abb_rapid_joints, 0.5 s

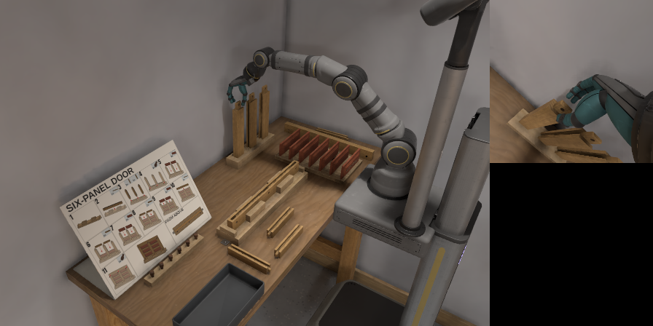R joints -15 37 -19 58 14 49 -5, 657 63 276, 0 0 -100, 100 5 0, 34, tips 13 16 104, 18 63 106, 3 62 106. Torso joints 589. Base. Camera -220 1212 979, 49 -67 -56, -81 -59 0
MoveAbsJ [-15.5,37.1,-18.7,58.1,14.2,49.4,-4.5], vmax, fine, tool0;
g_MoveTo 34.3;
Set_thumb [12.9,15.5,104.5];
Set_index [17.8,62.6,105.5];
Set_middle [3.4,62.4,105.7];
Set_torso [589.4];
Set_base [0.0,0.0,0.0];

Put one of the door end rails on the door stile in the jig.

MoveAbsJ [-15.8,37.1,-17.8,65.8,14.6,41.6,-5.7], vmax, fine, tool0;
g_MoveTo 34.5;
Set_thumb [13.5,15.1,105.0];
Set_index [17.8,62.1,105.5];
Set_middle [3.5,62.4,105.6];
Set_base [0.0,-0.2,0.0];
